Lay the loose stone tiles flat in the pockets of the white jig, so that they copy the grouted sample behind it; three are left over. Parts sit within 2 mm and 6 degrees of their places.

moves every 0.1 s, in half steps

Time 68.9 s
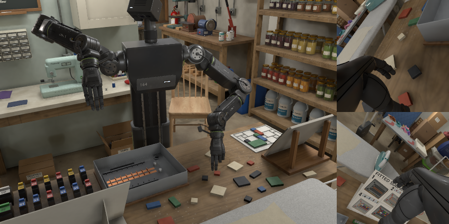C524 R431595491500600501525500403080t513490603i518589604m503590605r489590602l476588586e374542567 L540695538501600503512497599062t513498605i520423606m505423605r492466555l482468550e589636624

B512470473
B508480482
B504491492
hold
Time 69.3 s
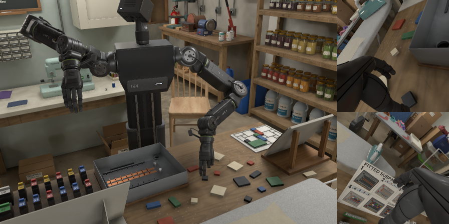C524 R419595489500600500521500402080t513490603i518589604m503590605r489590602l476588586e363542567 L530695531501600502516497599062t513498605i520423606m505423605r492466555l482468550e580636612

hold
hold
hold
hold
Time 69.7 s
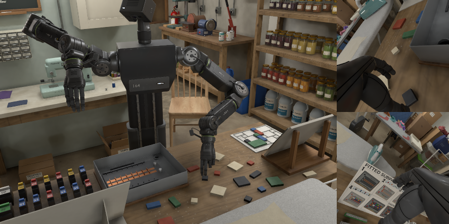C524 R421595489500600500521500402080t513490603i518589604m503590605r489590602l476588586e363542567 L531695531501600502516498599062t513498605i520423606m505423605r492466555l482468550e581636612

E505500
E520500
E546499
E576499
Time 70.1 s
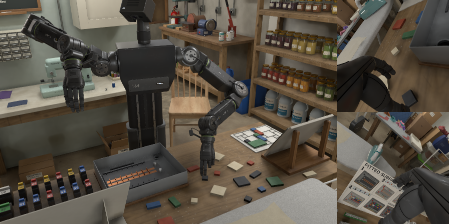C524 R420595489500600500521500402080t513490603i518589604m503590605r489590602l476588586e363542567 L531695531501600502516498599062t513498605i520423606m505423605r492466555l482468550e580636612

E605498
E630498
E650497
E663497
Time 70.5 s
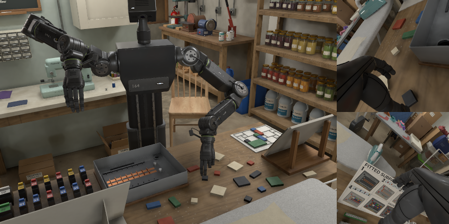C524 R420595489500600500521500402080t513490603i518589604m503590605r489590602l476588586e363542567 L531695531501600502516498599062t513498605i520423606m505423605r492466555l482468550e581636612

E670497
E668497
E659497
E643497
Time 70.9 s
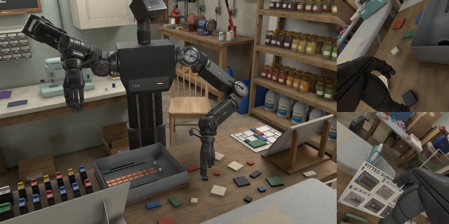C524 R420595489500600500521500402080t513490603i518589604m503590605r489590602l476588586e363542567 L531695531501600502516498599062t513498605i520423606m505423605r492466555l482468550e581636612

E621498
E594498
E562499
hold
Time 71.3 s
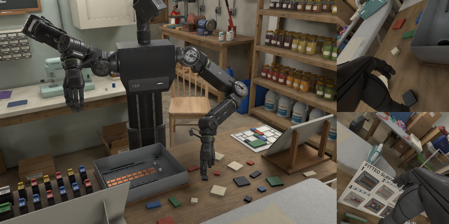C524 R420595489500600500521500402080t513490603i518589604m503590605r489590602l476588586e363542567 L531695531501600502516498599062t513498605i520423606m505423605r492466555l482468550e581636612

hold
hold
hold
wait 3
L501498504t500495500i500504500m500505500
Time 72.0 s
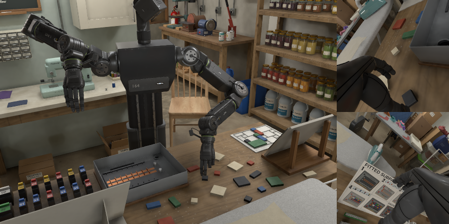C524 R420595489500600500521500402080t513490603i518589604m503590605r489590602l476588586e363542567 L531695531501600502516498599062t513498605i520423606m505424605r492466555l482468550e581636612

L502500508498502501500t500489500i500510500m500511500
L503514516498504501500t500489500i500511500m500511500
L505528524496508501500t500498500i500500499m500501500
L504532522t500493499i500502499m500503499r500500499l500499499
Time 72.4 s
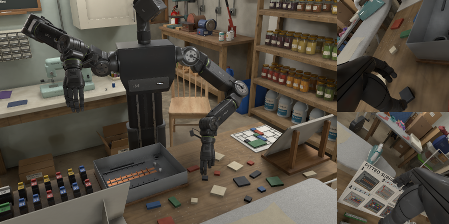C524 R420595489500600500521500402080t513490603i518589604m503590605r489590602l476588586e363542567 L532697533500600501519499598045t513489605i520431605m505432606r492466555l482467550e581635613

L504526515t500498500i500503500m500502500r499500500l500499500
L502516508498502501500i500503500m500503499
Li500502500m500501500r500500501l500500501
Li500501500
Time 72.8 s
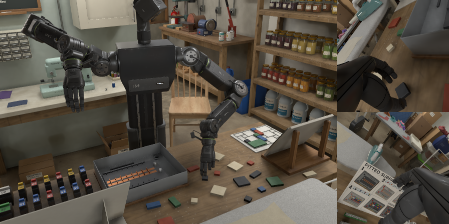C524 R420595489500600500521500402080t513490603i518589604m503590605r489590602l476588586e363542567 L532700535500600500520500598039t513486605i520435605m505435605r491466556l482467550e581636615

hold
hold
L503510495500498500500
L503520489
L503528489
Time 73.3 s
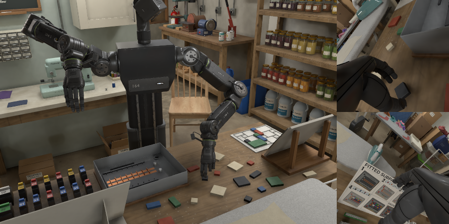C524 R420595489500600500521500402080t513490603i518589604m503590605r489590602l476588586e363542567 L532702533500600500519500598039t513487605i520435605m505435605r492466556l482467550e580636615

L502528493
L502526499
L501520502t500497500i500502500m500502500
L501514502t500491500i500508500m500508500
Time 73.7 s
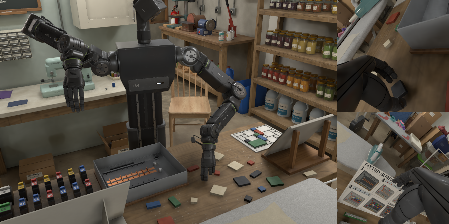C524 R420595489500600500521500402080t513490603i518589604m503590605r489590602l476588586e363542567 L533706533500600500519500598036t513485605i520436605m505436605r492466556l482467550e579638614

L501510502t500493500i500507500m500507500
Lt500494499i500502500m500502500r500500499l500500499
Lt500499500i500501500m500501500l500501500
Lt500501500i500505500m500505500
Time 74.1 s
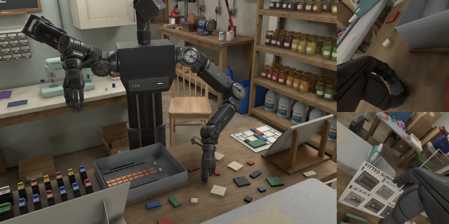C524 R420595489500600500521500402080t513490603i518589604m503590605r489590602l476588586e363542567 L533707533500600500519500598026t513479604i520441605m505441605r492466555l482467550e578639614

Li500505500m500505500
Lt500499500i500501500m500500499
Lt501491498i500500499m500500499l500499499
L501498502t501486497i499502499m500502499r500500498l501500498
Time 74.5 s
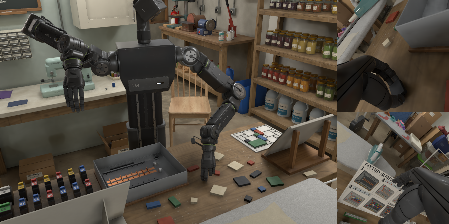C524 R420595489500600500521500402080t513490603i518589604m503590605r489590602l476588586e363542567 L533707533500600500519500598024t513479604i520443605m505443605r492466555l482467550e578639614

L501488502t501485496i499505498m500506498l501500498
L501474502t501488497i499507499r500500498l501500498
L499456502m499508497r500500498l501500498
L499446502r500500498l501500498
